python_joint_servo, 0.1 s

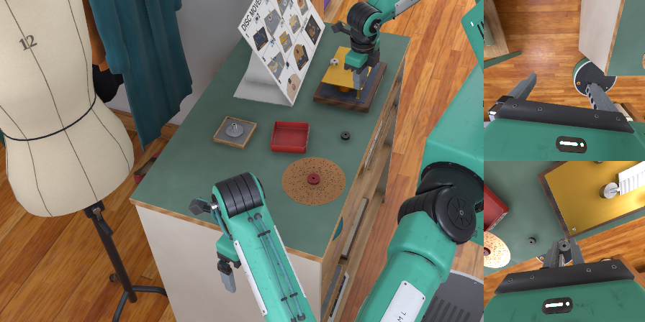R joints 113 53 -112 124 -80 80 -110, 466 -226 114, -1 0 -100, -4 -100 0, 23. L joints -51 84 79 125 104 -115 33, 348 488 224, 0 0 -100, 0 -100 0, 110. Torso joints 608. Base. Camera -75 965 1209, 44 -52 -73, -82 -57 -9
right.servo_j([1.980, 0.921, -1.949, 2.168, -1.390, 1.400, -1.918])
right.gripper.move(0.023)
left.servo_j([-0.883, 1.464, 1.384, 2.183, 1.816, -2.013, 0.568])
left.gripper.move(0.110)
torso.move(0.608)
base.move(0.000, 0.000, 0.000)

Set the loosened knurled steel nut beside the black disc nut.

right.servo_j([1.978, 0.886, -1.976, 2.193, -1.405, 1.358, -1.420])
right.gripper.move(0.000)
left.servo_j([-0.883, 1.464, 1.383, 2.183, 1.816, -2.012, 0.568])
